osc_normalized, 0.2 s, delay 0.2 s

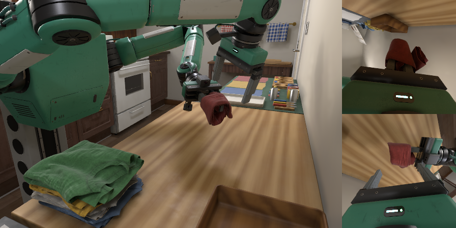R 649 47 222, -26 28 -93, -81 46 36, 104. L 611 42 163, 66 -70 -27, 72 69 -1, 19. Base. Camera 773 -576 352, -41 85 -32, 90 43 -1

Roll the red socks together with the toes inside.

[-0.005, 0.018, -0.016, -0.029, 0.031, -0.108, -0.95, 0.000, 0.000, 0.000, 0.000, 0.000, 0.000, 0.65, 0.000, 0.000, 0.000]
